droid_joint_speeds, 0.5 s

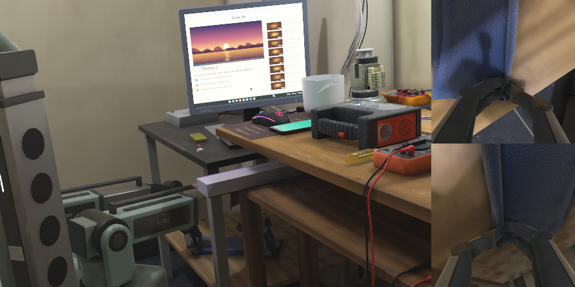R joints 26 84 126 -7 -68 -30, 586 -458 236, 19 -21 -96, 98 12 17, 0, tips 0 -8 142, 12 8 143, -12 9 145. L joints -32 85 157 9 -73 36, 558 -192 238, 9 -23 -97, -99 -12 -6, 0, tips 0 10 146, 12 -6 147, -12 -8 144. Torso joints 18. Camera -969 -948 1033, 90 38 -23, 36 -93 -10

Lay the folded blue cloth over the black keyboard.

[0.01, 0.14, -0.018, 0.01, -0.14, -0.03, 1.00, 0.000, -0.003, 0.002, 0.000, 0.003, 0.002, 0.000, 0.001, 0.001, -0.01, 0.13, -0.017, -0.01, -0.13, 0.03, 1.00, 0.000, 0.000, 0.000, 0.000, 0.000, 0.000, 0.000, 0.000, 0.000, 0.001]
